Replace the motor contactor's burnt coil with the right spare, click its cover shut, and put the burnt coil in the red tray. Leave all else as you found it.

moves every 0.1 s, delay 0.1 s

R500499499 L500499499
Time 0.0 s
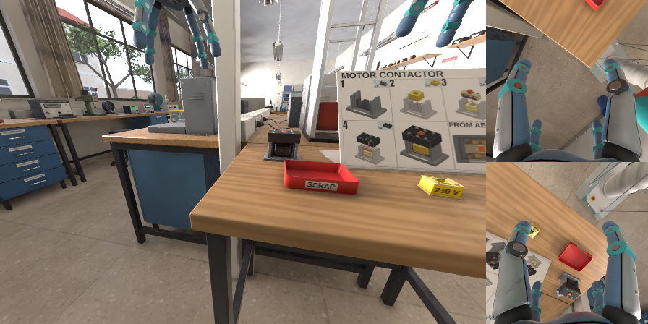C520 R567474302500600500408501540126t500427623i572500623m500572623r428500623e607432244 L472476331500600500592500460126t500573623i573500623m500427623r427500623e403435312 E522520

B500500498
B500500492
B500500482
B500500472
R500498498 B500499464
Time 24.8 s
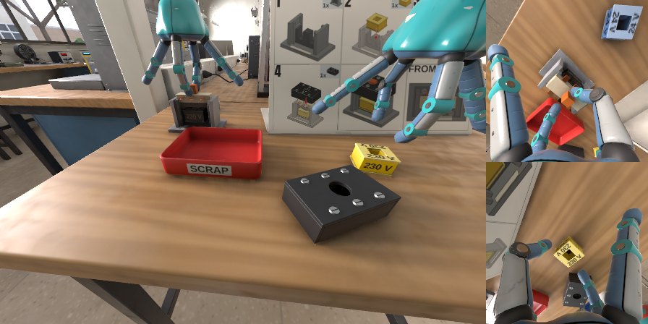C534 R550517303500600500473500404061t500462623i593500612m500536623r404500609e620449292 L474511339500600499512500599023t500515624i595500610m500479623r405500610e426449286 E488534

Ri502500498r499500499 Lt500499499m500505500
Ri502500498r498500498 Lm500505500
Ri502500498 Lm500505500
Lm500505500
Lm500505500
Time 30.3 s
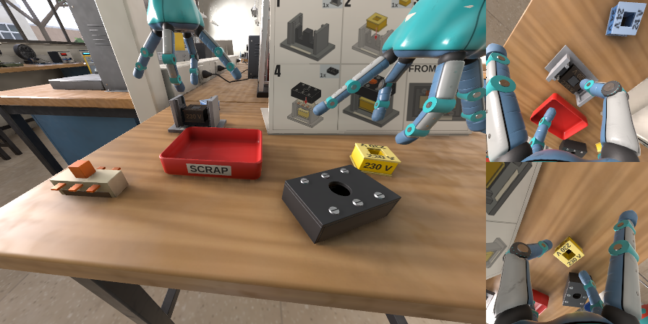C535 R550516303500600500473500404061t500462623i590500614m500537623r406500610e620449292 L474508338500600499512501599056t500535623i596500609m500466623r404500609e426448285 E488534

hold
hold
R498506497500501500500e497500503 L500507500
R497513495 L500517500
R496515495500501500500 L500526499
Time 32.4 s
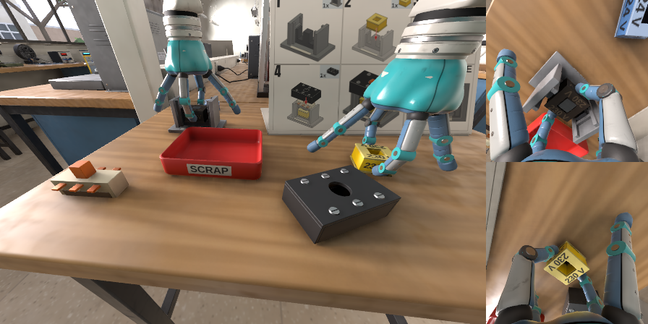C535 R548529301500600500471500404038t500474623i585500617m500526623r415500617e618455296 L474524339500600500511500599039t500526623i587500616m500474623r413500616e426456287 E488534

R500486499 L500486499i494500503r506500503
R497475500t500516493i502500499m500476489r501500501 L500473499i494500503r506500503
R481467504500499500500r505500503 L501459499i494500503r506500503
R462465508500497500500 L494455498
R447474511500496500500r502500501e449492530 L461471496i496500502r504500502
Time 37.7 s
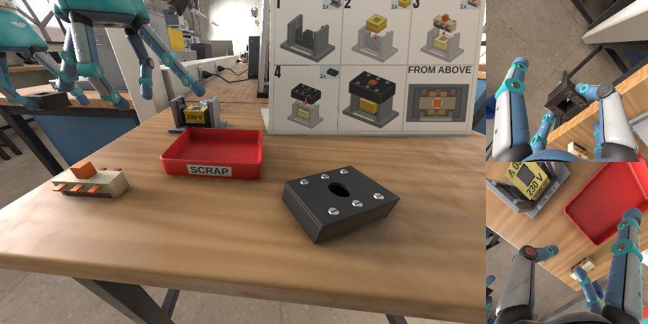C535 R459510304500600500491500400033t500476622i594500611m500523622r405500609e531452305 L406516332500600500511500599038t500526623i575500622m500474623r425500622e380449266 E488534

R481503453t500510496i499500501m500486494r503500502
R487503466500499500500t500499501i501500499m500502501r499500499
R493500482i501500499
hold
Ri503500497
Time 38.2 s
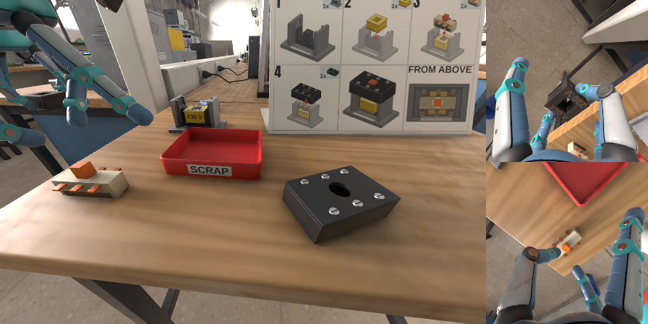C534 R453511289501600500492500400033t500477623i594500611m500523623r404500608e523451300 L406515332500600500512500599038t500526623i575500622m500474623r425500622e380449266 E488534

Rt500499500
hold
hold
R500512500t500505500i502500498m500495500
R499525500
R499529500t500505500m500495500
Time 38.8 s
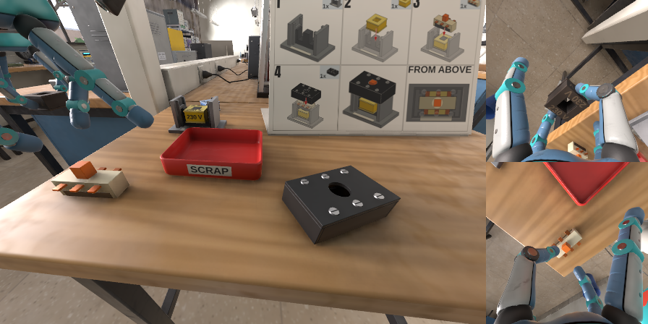C534 R453515289501600500492500400031t500478623i594500611m500523623r404500608e523455301 L406515332500600500512500599038t500526623i575500622m500474623r425500622e380449266 E488534

R500524499t500505500m500495500
R501513499t500505500m500495500
Rt500505500m500495500
Rt500505500m500494500
R500499499t500505500m500494500
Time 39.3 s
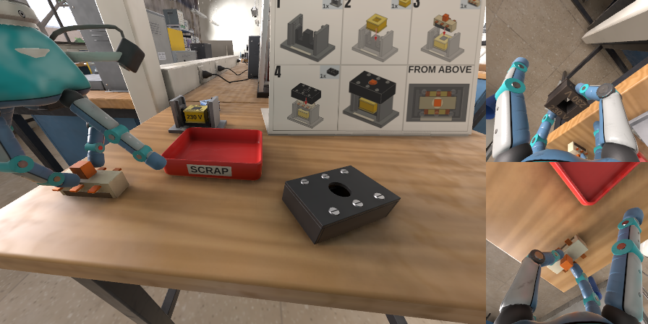C535 R453524289501600500492500400017t500486623i594500611m500516623r404500608e523459301 L406515332500600500512500599038t500526623i575500622m500474623r425500622e380449266 E488534

Rt500505500m500494500
Rt500501499m500498499
Rt500509495i501500499m500487493r502500502
Rt500517489i499500501m500476484r505500504
Rt500522485i496500503m500470477
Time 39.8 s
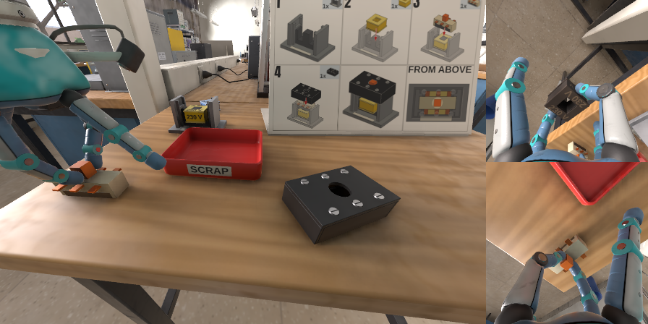C535 R453524289501600500492500400009t500489623i593500611m500512623r404500609e523459301 L406515332500600500511500599038t500526623i575500622m500474623r425500622e380449266 E488534

Ri495500504r505500504
Ri495500504m500470477r505500504
Ri494500504r505500504
R500496499i496500503r506500504
R500486499r506500504
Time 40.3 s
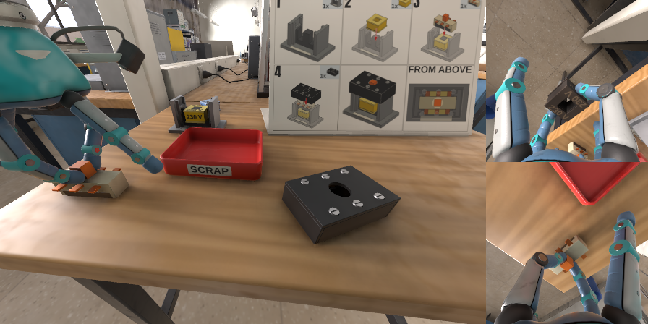C535 R453524289501600500492500400008t500490622i586500617m500511623r412500615e523459301 L406515332500600500512500599038t500526623i575500622m500474623r425500622e380449266 E488534

R502474502i497500501r506500504
R508465517500501501500i499500500r506500503e513479507
R515462533i499500500r505500503
R521469547500501502500i496500502r504500502
R524480554i494500503r504500502
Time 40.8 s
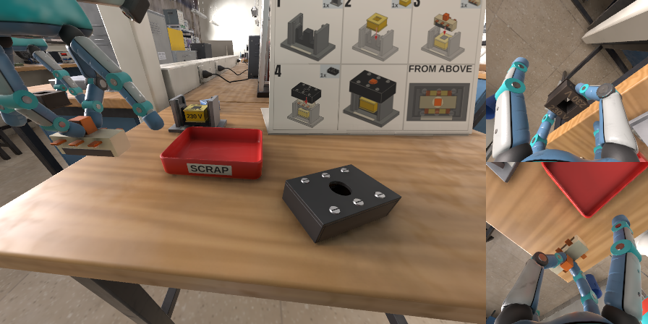C535 R457509299500600500491500400008t500490622i583500618m500511623r420500620e531450305 L406515332500600500512500599038t500526623i575500622m500474623r425500622e380448266 E488534

R525486558500501502500
R525487558500501503500i495500502e526497510
R525487557501501503500 Le501497500
R524489552
R518497539501500501500
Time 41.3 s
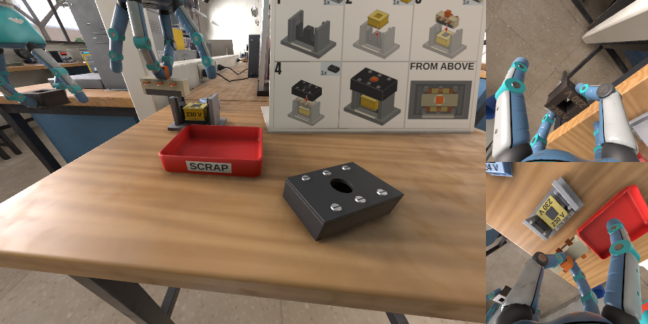C535 R471502330495600500489500401008t500490622i576500621m500511623r423500621e544449309 L406515332500600500512500599038t500526623i575500622m500474623r425500622e380447265 E488534

R511507524
R505507512
R502505503
R500502498
hold
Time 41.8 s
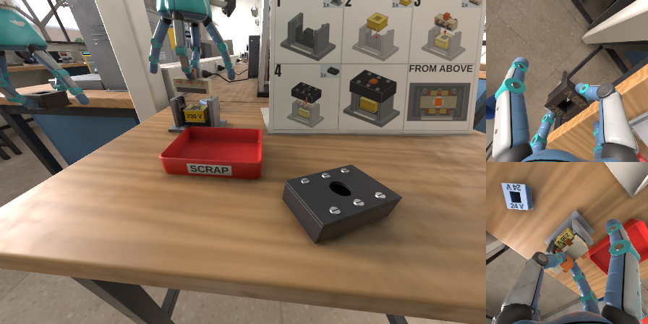C535 R475505340494600501489500401008t500490622i576500621m500511623r423500621e545452310 L406515332500600500512500599038t500526623i575500622m500474623r425500622e380448266 E488534

hold
hold
R500499499500500501500
R500501500
R500503500499501501500
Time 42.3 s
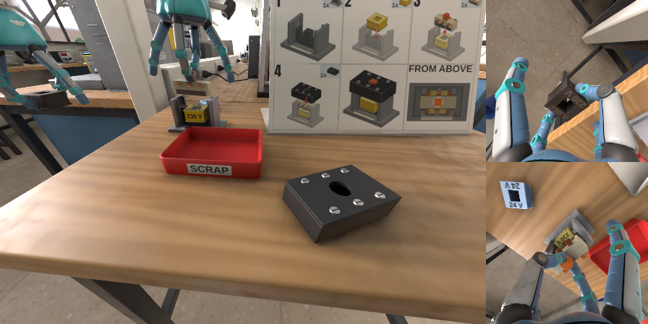C535 R475506340494600501490500401008t500490622i576500621m500511623r423500621e545452311 L406515332500600500511500599038t500526623i575500622m500474623r425500622e380448266 E488534

R501503499
R503502499
R504502499
R502503499
R500503499500500499500
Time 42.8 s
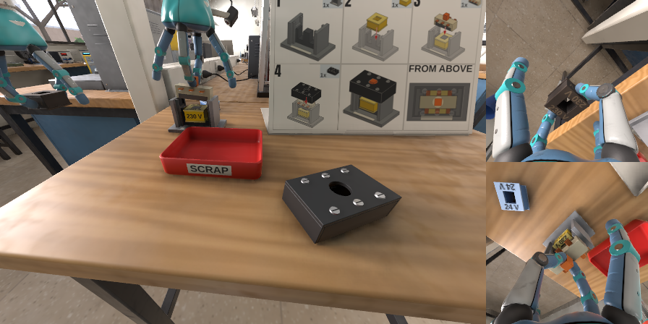C535 R476508340493600500489499401008t500490622i576500621m500511623r423500621e546454311 L406515332500600500511500599038t500526623i575500622m500474623r425500622e380448266 E488534

R498503499500500497500
R497502499500500495500
R498502499500500496500
R499503499500500497500
R500503500
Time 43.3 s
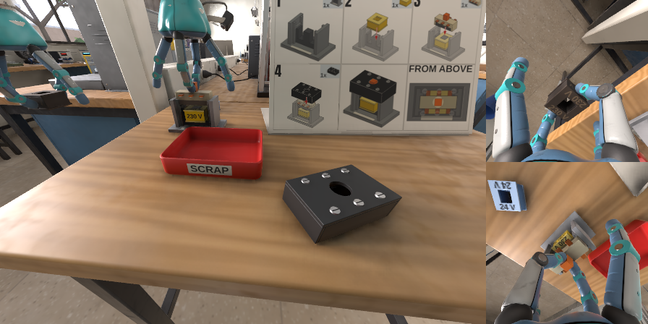C535 R475511340499600499489499401008t500490622i576500621m500511623r423500621e541455310 L406515332500600500511500599038t500526623i575500622m500474623r425500622e380448266 E488534

R500503499
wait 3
Rt500511494m500483490
R500500499t500499500m500499500
R500499499t500498500m500501500
Rt500498500m500503500
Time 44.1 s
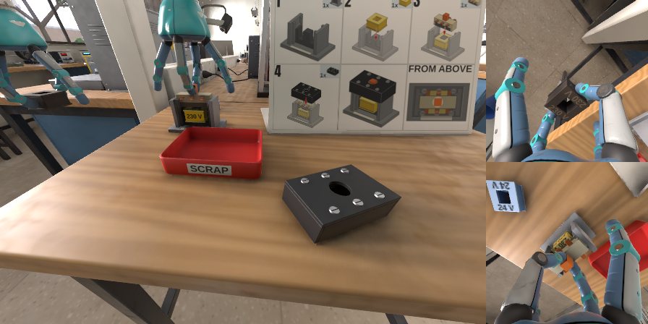C534 R475511340500600499489499401011t500488623i576500621m500512623r423500621e541456310 L406515332500600500511500599038t500526623i575500622m500474623r425500622e380448266 E488534

R501498500t500497500m500504500
R501496499t500494500i506500497m500506500r494500497
R500486499i511500494m500506500r488500493
R502476496500499500500i515500491m500504500r485500491
R513478483500496500500t500490500i513500492m500510500
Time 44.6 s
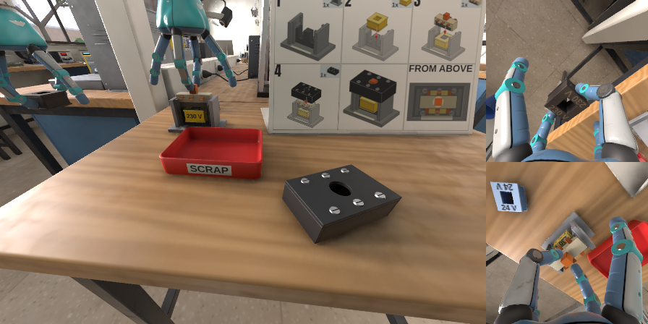C535 R475506340500600499489499401023t500482623i585500617m500519623r414500616e541453309 L406515332500600500512500599038t500526623i575500622m500474623r425500622e380448266 E488534

R526485469500494500500t500483500i510500493m500517500r491500493
R536494460500492500500t500477500i506500495m500523500e549489509
R540504454500491500500i504500497
R542511450499490499500r497500497 L500498499
R543513449499490499500
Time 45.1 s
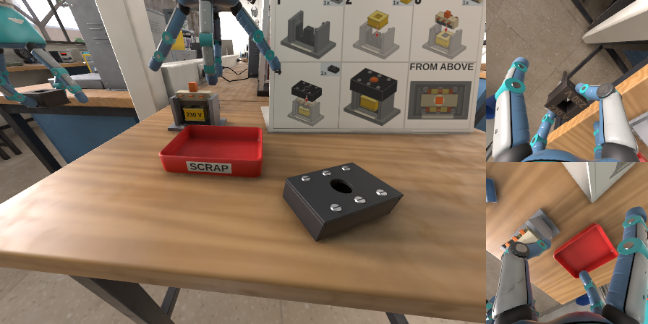C535 R493505318500600500504500400070t500458623i596500609m500541623r407500611e565448313 L406514332500600500511500599038t500526623i575500622m500474623r425500622e380447266 E488534

R543514448500490500500r497500497
R543514448500489500500e535501497
R542514449499489499500
R542514451499490499500
R537512456499491500500
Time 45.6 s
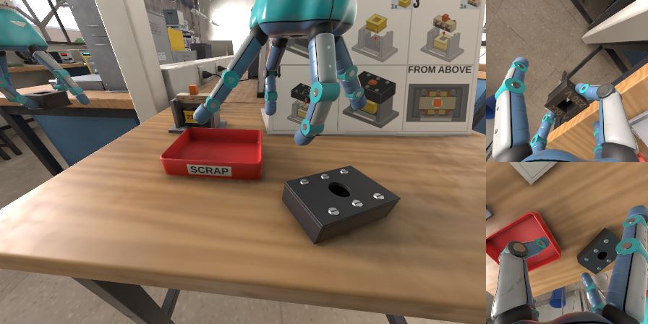C534 R516514291500600500524500403072t500457623i596500609m500543623r407500611e584451312 L406515332500600500511500599038t500526623i575500622m500474623r425500622e380448266 E488534

R529509465500493500500
R519505477500496499500
R508501490
hold
hold
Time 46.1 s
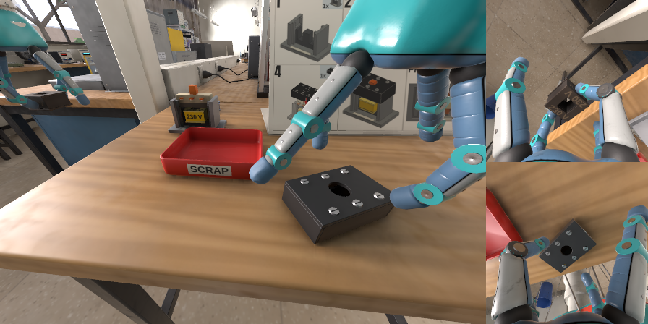C535 R524517281501600500530500405072t500457623i596500609m500543623r407500611e589452311 L406515332500600500511500599038t500526623i575500622m500474623r425500622e380448266 E488534

R500499499
R500501499
R500510499500499500500
R500520500t500504500m500496500
R500526500t500505500m500495500
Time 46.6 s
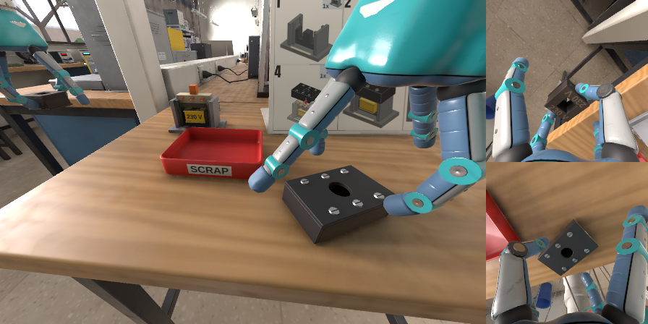C534 R524522281501600500531500405071t500458623i596500609m500542623r407500611e588456311 L406515332500600500511500599038t500526623i575500622m500474623r425500622e380448266 E488534

R500526500t500505500
R501516499t500505500m500495500
Rt500505500m500495500
Rt500505500m500495500
Rt500505500m500495500
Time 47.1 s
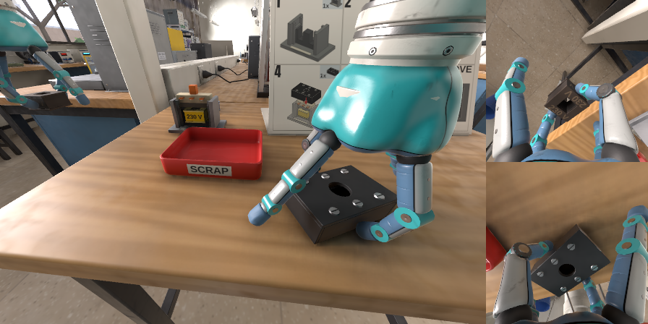C534 R524529281501600500531500405056t500466623i596500609m500535623r407500611e588462312 L406515332500600500511500599038t500526623i575500622m500474623r425500622e380448266 E488534

Rt500505499m500492499
Rt500518494i498500502m500473490r499500499
R500499499t500529486i495500504m500459477r502500501
Rt500533482i495500505m500456472r504500503
Rt500534482i495500504m500456472r505500504
Ri495500504r503500502
R500496499i494500505r502500501
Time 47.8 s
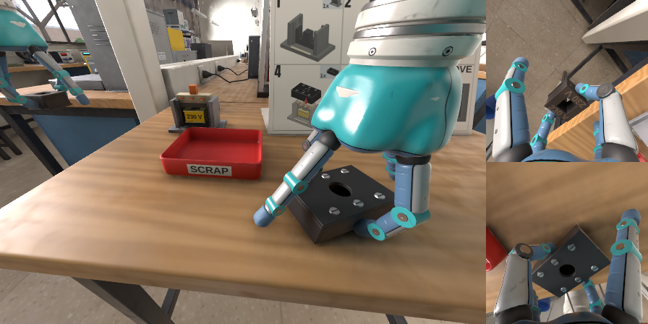C535 R524529281501600500531500405052t500468622i589500615m500533622r414500617e588462312 L406515332500600500511500599038t500526623i575500622m500474623r425500622e380448266 E488534

R500486499i496500503
R498476503500501501500r503500502
R483470519501504501500r505500503
R467469537501508501500e484478501
R458473546501510501500r502500501
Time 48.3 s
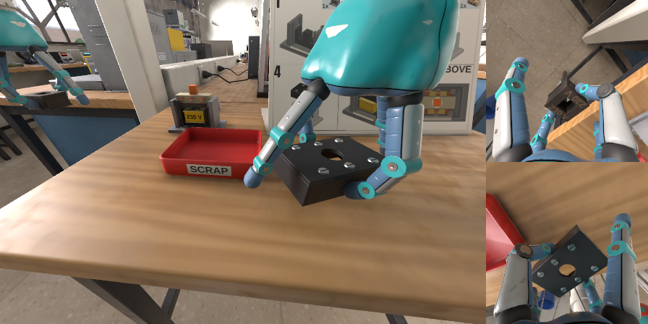C534 R517518290500600501525501403052t500468622i585500617m500533622r419500619e585453312 L406515332500600500512500599038t500526623i575500622m500474623r425500622e380448266 E488534

R457479548501511501500r502500501
R457481549501511501500
R457481549502511501500
R457482549502511501500
R457482549502511501500
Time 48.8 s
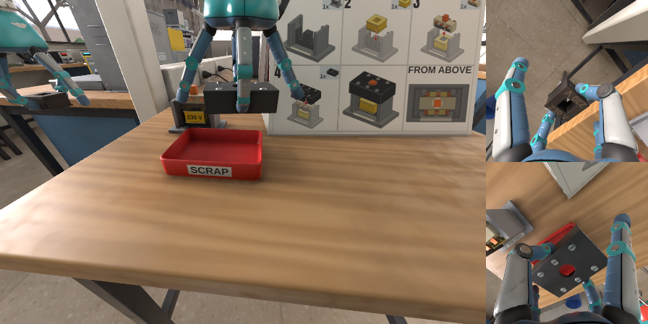C535 R494508317499600502504502400052t500468622i585500617m500533622r420500620e567451313 L406516332500600500511500599038t500526623i575500622m500474623r425500622e380448266 E488534

R458482548503511501500e456496495
R460485545503510501500e453497492
R470494534502507501500e461501492
R481502522502505501500
R492504511
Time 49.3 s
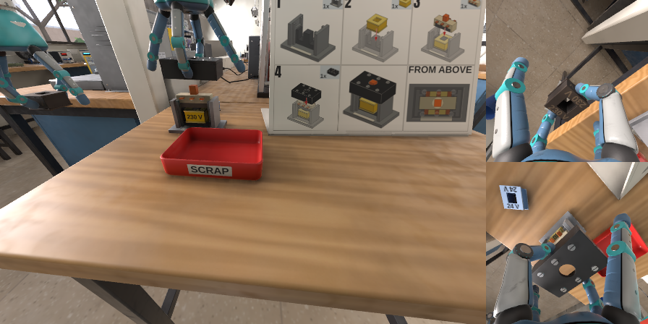C535 R476503338499600505489505401052t500468622i585500617m500533622r420500620e545450310 L406515332500600500512500599038t500526623i575500622m500474623r425500622e380448266 E488534

R497499503
R500499499
hold
hold
hold
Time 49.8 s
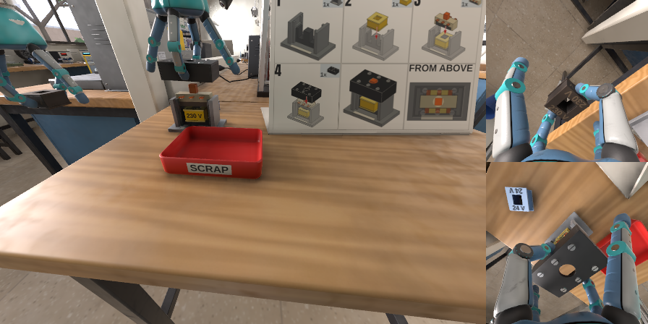C535 R476504339498600506488505401052t500468622i585500617m500533622r420500620e544450310 L406515332500600500511500599038t500526623i575500622m500474623r425500622e380448266 E488534

R500506500
R500514500
R501517500
R501515499
R500511499
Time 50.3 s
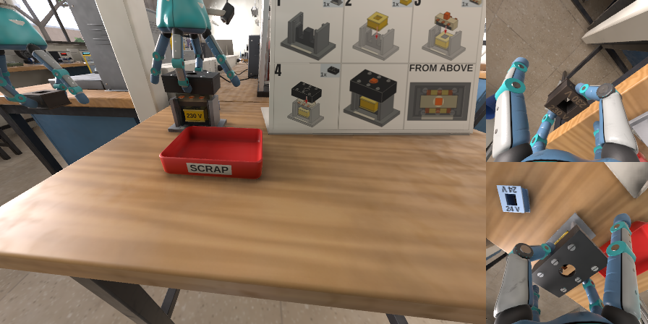C535 R476511339498600506488505401052t500468622i585500617m500533622r420500620e544454311 L406515332500600500511500599038t500526623i575500622m500474623r425500622e380448266 E488534

R500506499
R498502500
R497500500500500499500
R498500501500500498500
R499500502500500497500
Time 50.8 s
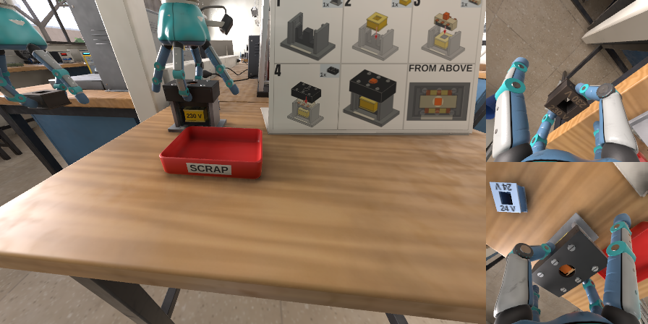C535 R475513340500600506488506401052t500468622i585500617m500533622r420500620e542456310 L406515332500600500511500599038t500526623i575500622m500474623r425500622e380448266 E488534

R500501502497500498500
R501502501495500500500
R501503500496500501500
R501504499
R501507499
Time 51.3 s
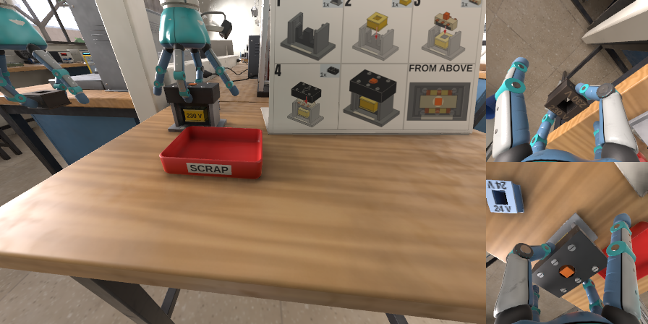C534 R475514340501600500488500401052t500468622i585500617m500533622r420500620e540458310 L406515332500600500511500599038t500526623i575500622m500474623r425500622e380448266 E488534

R501510499
R501513499
R501516499
R501516499
hold
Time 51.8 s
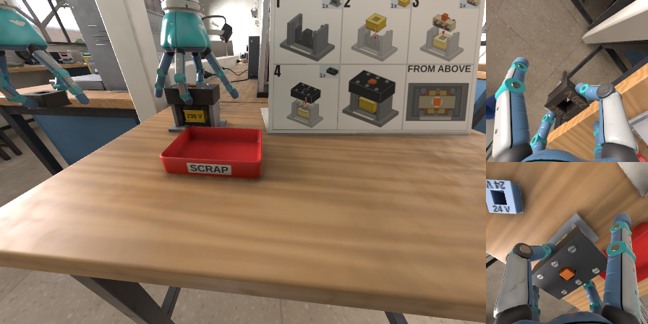C534 R475515341500600501488501401052t500469622i585500617m500534621r420500620e540459310 L406515332500600500511500599038t500526623i575500622m500474623r425500622e380448266 E488534

hold
R500509498
R500503498
R500499499
R500497498e497496500
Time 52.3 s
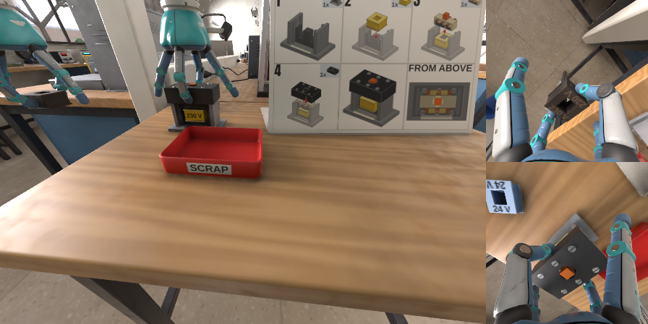C534 R475514340501600500488500401052t500469622i585500617m500534622r420500620e540458310 L406515332500600500512500599038t500526623i575500622m500474623r425500622e380448266 E488534

R500496498
hold
hold
Rt500517494m500474491
R500496499t500499500m500499500
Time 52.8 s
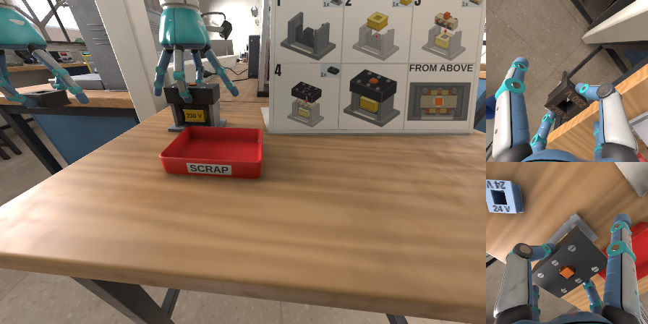C535 R475514340501600500488500401052t500468622i585500617m500534622r420500620e540457309 L406515332500600500512500599038t500526623i575500622m500474623r425500622e380448266 E488534

R500495499t500499500m500501500
R500495499t500498500m500502500
Rt500498500m500503500
R501497499t500493500i503500498m500506500r495500497
R501497499t500492500i505500496m500506500r490500494
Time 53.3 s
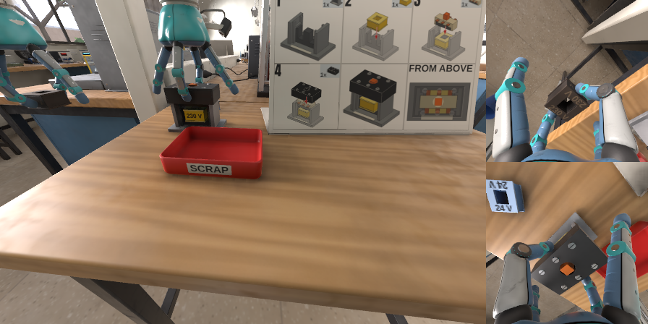C535 R475513340501600500488500401061t500464622i585500617m500538623r420500620e540457310 L406515332500600500511500599038t500526623i575500622m500474623r425500622e380448266 E488534

R501494499i507500494r490500493 L503498499500501500500
R500483499t500497501i507500495r491500494 L514496495500507500500
R503472498m500501501 L528494491500513500500
R515468490r495500496 L543492487500520500500
R529471481i505500496r497500497 L555490484500526500500
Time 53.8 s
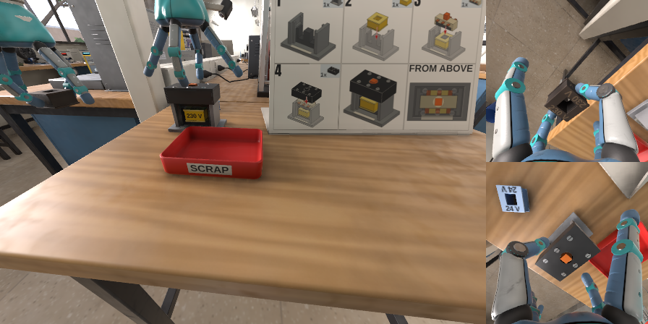C534 R477503339501600500488500401072t500457623i592500612m500543623r409500613e544451310 L417513329500600500530500596038t500526623i575500622m500474623r425500622e382446267 E488534

R542485473r497500497e551486510 L561489482500529500500
R550498468r497500497e559493508 L562489481500529500500
R555504469499500500500i501500499r496500497e561498504 L562489481500529500500
R558505473e563498498 L562490481500529500500
R560506478 L562490481500529499500
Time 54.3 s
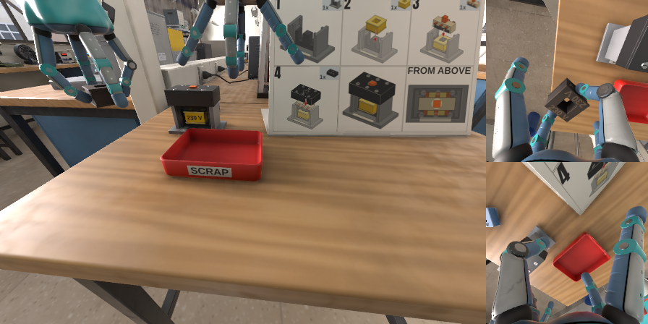C534 R504502324500600501488501401072t500457623i595500610m500543623r408500612e575447312 L450509319499600500575500566038t500526623i575500622m500474623r425500622e394443275 E488534

R560506482499500500500r497500497 L562489480500529499500
R561506487t500499500i502500498r497500497 L562489481500529500500
R562506490r497500497 L561492481500528500500
R560505493e555499472 L556500483500527500500
R556505494e549497469 L546511485500524500500
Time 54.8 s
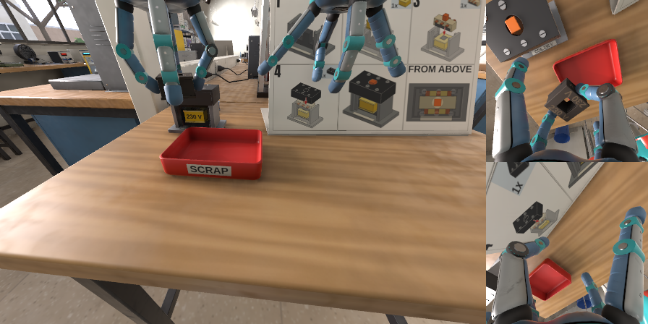C534 R537505317500600500488500401073t500457623i595500610m500543623r407500611e608448301 L483506308500600500598500517038t500526623i575500622m500474623r425500622e416442283 E488534

R545504496 L529519490500514500500
R532502498 L513522495500505499500
R516500499 L503514499
hold
hold
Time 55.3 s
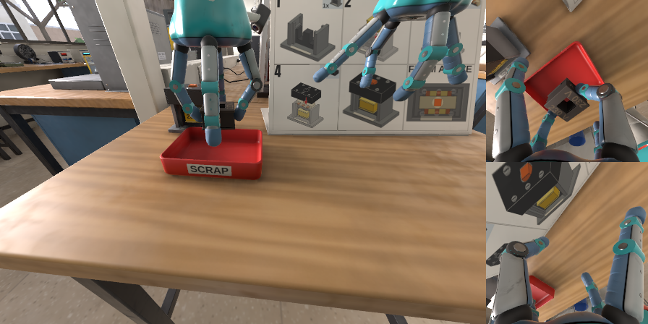C534 R552507316500600500488500401073t500457623i595500610m500543623r406500611e620447292 L491514306500600500600500504038t500526623i575500622m500474623r425500622e423447285 E488534

R500499499
hold
L500499499
hold
L500500499
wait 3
L498509500
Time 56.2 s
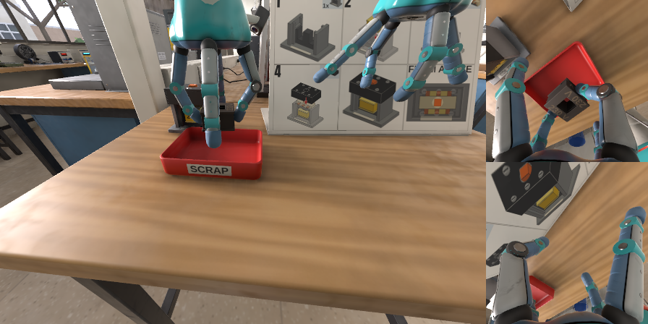C534 R552507316500600500488500401073t500457623i595500610m500543623r406500611e620447292 L491515306500600500600500504038t500526623i575500622m500474623r425500622e422448285 E488534

L497519500500501500500
L498524500
L500523500
L500519499
L500513499t500488496m500518493
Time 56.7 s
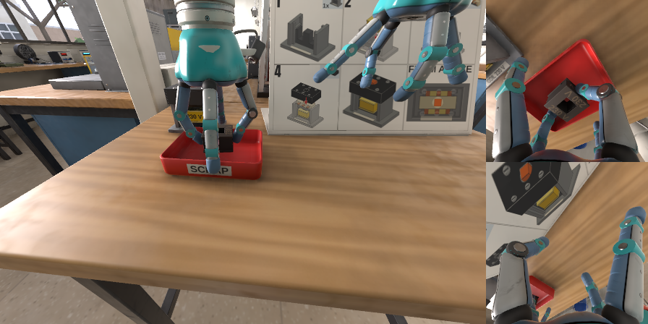C534 R552507316500600500488500401073t500457623i595500610m500543623r406500611e620447292 L490526306500600500600500503038t500526623i575500622m500474623r425500622e423454286 E488534

Lt500496499m500506498
Lt500501500m500499500
L500498499t500502500m500498500
L500495500t500503500m500497500
L500485500t500504500m500496500
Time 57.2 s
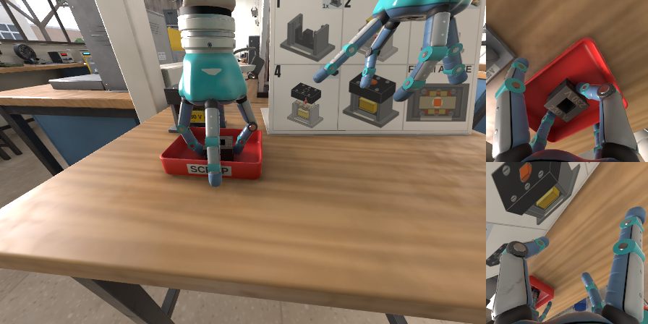C534 R552507316500600500488500401073t500457623i595500610m500543623r406500611e620447292 L490528306500600500600500504043t500528623i575500622m500472623r425500622e423455286 E488534

L500472499t500506500i510500495m500494500r490500495
L500456498i514500492r486500492e497472495
L500445499i516500490r484500490
L501450499i511500492r489500492
L500464499500500500500i508500494m500499500r492500494
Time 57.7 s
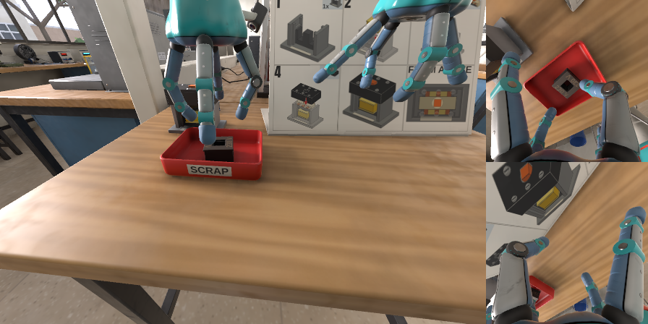C534 R552507316500600500488500401073t500457623i595500610m500543623r406500611e620448292 L490508306501600500600499503055t500534623i589500614m500466623r411500614e421442284 E488534

L500480499i505500496r495500496
Lr496500497
Li502500498
hold
hold
